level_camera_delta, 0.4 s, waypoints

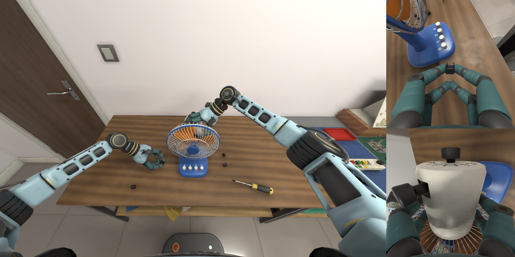R 4 448 406, -65 75 -14, 76 65 0, 81, tips 19 -48 131, 19 49 131, -19 49 132, -19 -48 131. L -164 576 308, 62 79 -1, -28 21 -94, 7, tips 19 11 130, 19 -12 130, -19 -6 130, -19 3 131. Base. Head 0 47. Camera 680, 0 73 68, 100 0 0

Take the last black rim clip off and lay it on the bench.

R500502500500500501485t500544490i500434476m500436478r500564477 L447538456530563550493t500466474i500547454m500544453r500455449 B500500500
